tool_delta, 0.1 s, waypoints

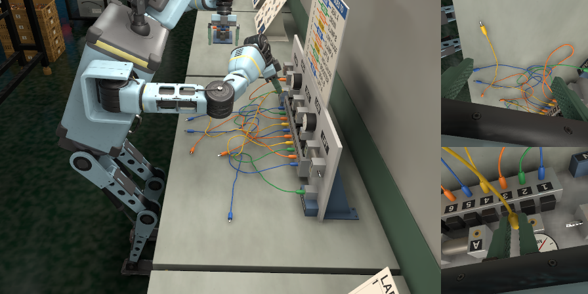R 248 727 1349, 50 86 0, 0 -1 100, 13. L 27 672 1669, -1 94 -34, 100 1 -2, 110. Base. Camera 912, 1 60 80, 100 -2 0

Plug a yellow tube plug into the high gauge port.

R501518512500500500488 L500500501500499500500 B500500500
